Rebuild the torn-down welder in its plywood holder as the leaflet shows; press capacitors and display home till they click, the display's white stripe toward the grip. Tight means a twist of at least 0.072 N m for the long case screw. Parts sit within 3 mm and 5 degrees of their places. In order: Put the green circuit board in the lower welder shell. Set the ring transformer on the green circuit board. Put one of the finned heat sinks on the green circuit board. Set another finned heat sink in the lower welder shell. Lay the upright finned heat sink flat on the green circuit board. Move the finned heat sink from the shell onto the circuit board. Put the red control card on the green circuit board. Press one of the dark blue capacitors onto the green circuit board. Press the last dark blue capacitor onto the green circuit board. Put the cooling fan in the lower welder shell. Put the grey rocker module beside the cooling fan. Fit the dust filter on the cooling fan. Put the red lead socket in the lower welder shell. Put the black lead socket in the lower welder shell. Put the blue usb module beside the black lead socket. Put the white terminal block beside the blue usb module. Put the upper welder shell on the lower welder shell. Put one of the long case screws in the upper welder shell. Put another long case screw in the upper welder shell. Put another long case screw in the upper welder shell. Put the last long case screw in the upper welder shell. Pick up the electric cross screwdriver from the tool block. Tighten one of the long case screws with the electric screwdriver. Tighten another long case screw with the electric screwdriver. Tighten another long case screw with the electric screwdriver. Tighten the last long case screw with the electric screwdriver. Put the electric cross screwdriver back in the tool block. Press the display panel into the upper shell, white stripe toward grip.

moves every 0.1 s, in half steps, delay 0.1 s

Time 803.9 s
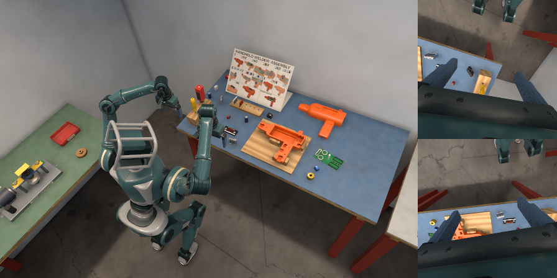C553 R469779456500600500411500546110e456760391 L413788515500600499412501547110e340753507

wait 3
R500502500e502494495 L500502500e497490503
Re506488492 Le494482504
Re507486490 Le493478506
Re507484490 Le493476506
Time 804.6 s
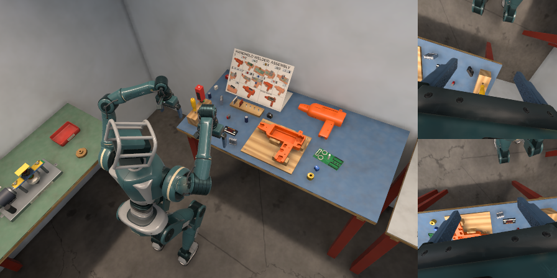C553 R469779456500600500411500546110e457759390 L413788515500600499412501547110e340751508

Re507482490 Le492472507
Re509478489 Le494468508
Re510478487 Le494466508
Re510476487 L500502500e494464508
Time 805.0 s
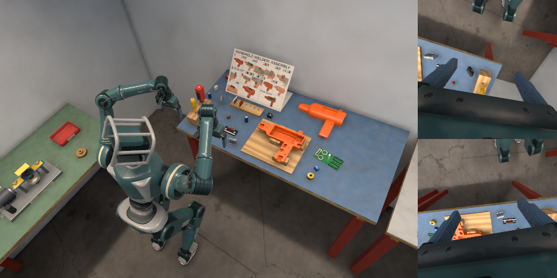C553 R469779456500600500411500546110e459755388 L413788515500600499412501547110e338745509

Re510474487 Le495464511
Re512474488 Le495462511
Re512472488 Le498462510
Re511474490 Le498462508
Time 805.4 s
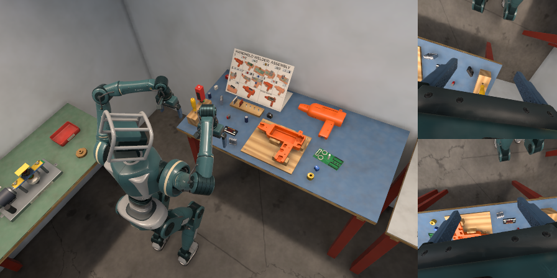C553 R469779456500600500411500546110e461749386 L413788515500600499412501547110e337737511

Re511472490 Le498462508
Re513472491 Le500462509
Re512472492 Le500462509
Re512472492 Le503464508
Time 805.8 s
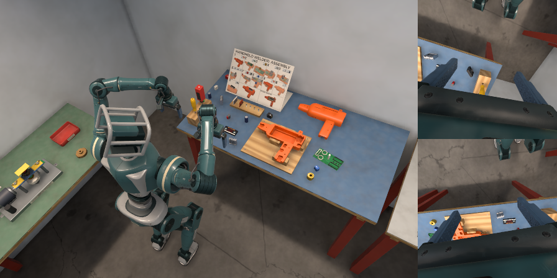C553 R469779456500600500411500546110e463743384 L413788515500600499412501547110e337729513

Re511472494 Le503464508
Re511472494 L500498500e504464506
Re509476495 Le504468506
R500498500e508480497 Le504474506
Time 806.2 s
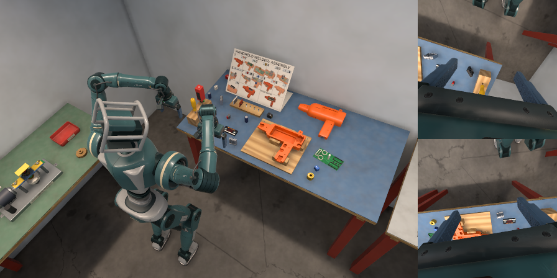C553 R469779456500600500411500546110e466737382 L413788515501600499412501547110e338721515

Re507484499 Le505480504
Re505486498 Le503482503
L500498500
Re503492499 Le502490501
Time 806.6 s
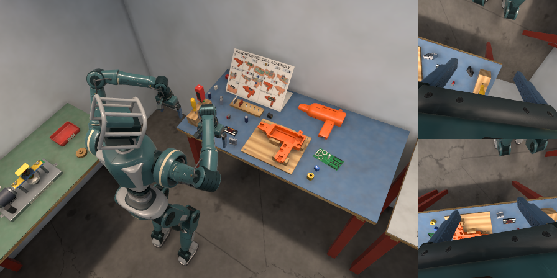C553 R469779456500600500411500546110e467733382 L413788515500600499412501547110e339717516

hold
hold
hold
hold
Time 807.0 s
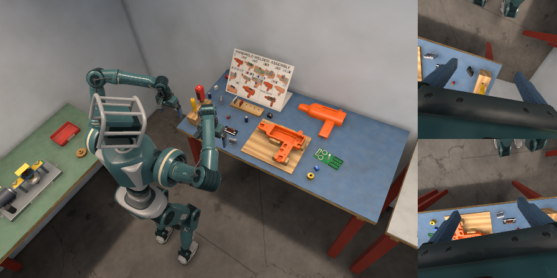C553 R469779456500600500411500546110e468732381 L413788515500600499412501547110e339715516

E503501
E521506
E551515
E584524
E607530
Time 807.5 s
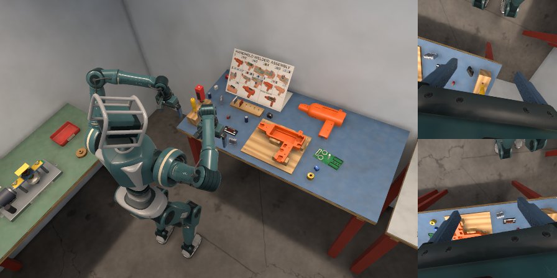C553 R469779456500600500411500546110e468732381 L413788515500600499412501547110e339715516

E613532
E599528
E567519
hold
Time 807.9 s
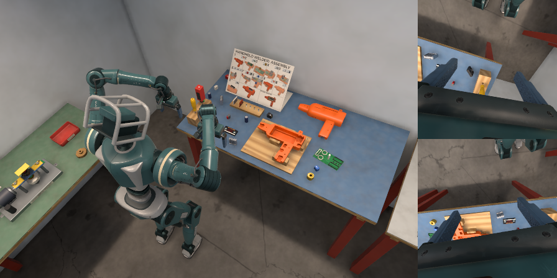C553 R469779456500600500411500546110e468732381 L413788515500600500412501547110e339715516

hold
hold
hold
hold
hold
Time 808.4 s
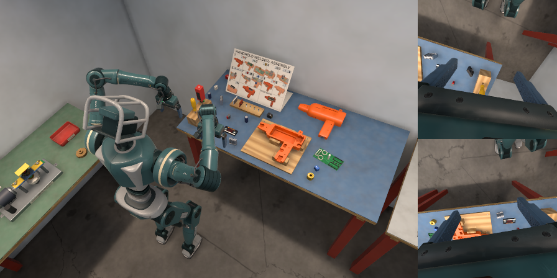C553 R469779456500600500411500546110e468732381 L413788515500600499412501547110e339715516

hold
R503498501
R513496502504504500500
R528494506510512502500
R547492507514520504500
R565492506516528505500
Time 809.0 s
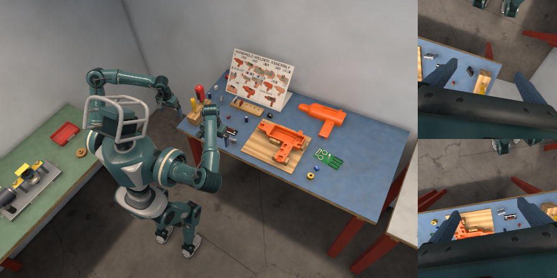C553 R472778456499600503413498550110e468734380 L413788515500600499412501547110e339715516

R583494503520534508500
R599500499523540508500e526552481
R616512493524546510500e532562483
R628526486520550512500e533564489
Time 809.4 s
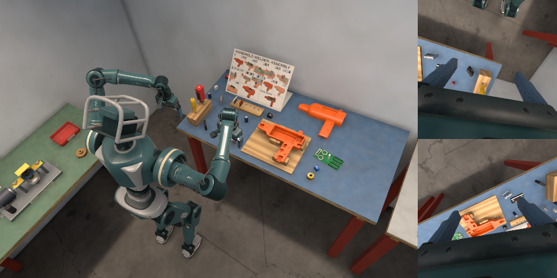C553 R492778457496598521432482571110e473742377 L413788515501600499412501547110e339715516

R632544480516554514500e534568496
R635564473512556514500e537574501
R635584469506556515500e536574508
R626600469500554516500e538570520
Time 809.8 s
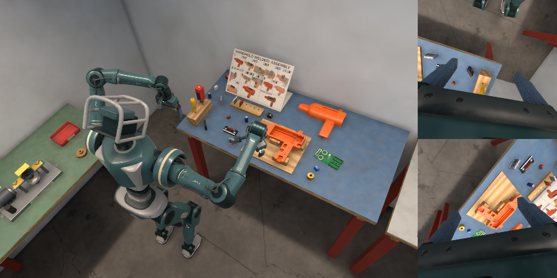C553 R517786453496594533462468587110e480757376 L413788515501600499412501547110e339715516

R613614469493552517500e538568529
R598620471487548514500e533562532
R585620473483544511500e532554539
R573614475480540509500e532544544
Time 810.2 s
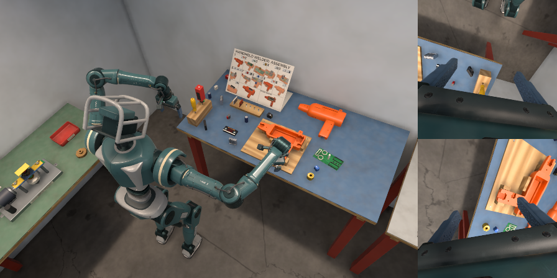C553 R544812446496595530505470595110e488772382 L413788515500600500412501547110e339715516

R561606474476536506500e527538547
R551592477474530502500e523534547
R541574478477524499500e520526542
R534556482478520498500e515516537 Le501498502
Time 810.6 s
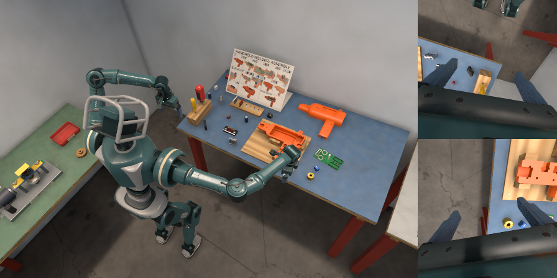C553 R556833441496599514529487595110e494781392 L413788515501600500412501547110e339715516

R527542483480516497500e514510531
R523526488484512495500e511506526
R515518490489508497500
R508508494495504498500
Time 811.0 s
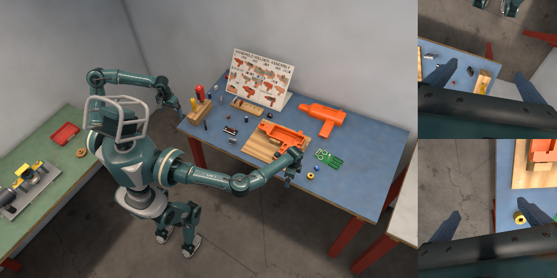C553 R561841438499600503539498592110e497783399 L413788515500600499412501547110e339715516

R504504498
hold
hold
hold
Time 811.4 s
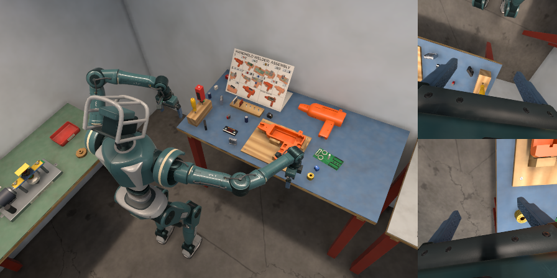C553 R563842438500600500540500591110e498784401 L413788515500600499412501547110e339715516

R500500500499500498460 L488504504
R500500500499500498460 L475510509
R498500501500500500460 L453518518
R498500501500500500460 L432526525e437512536
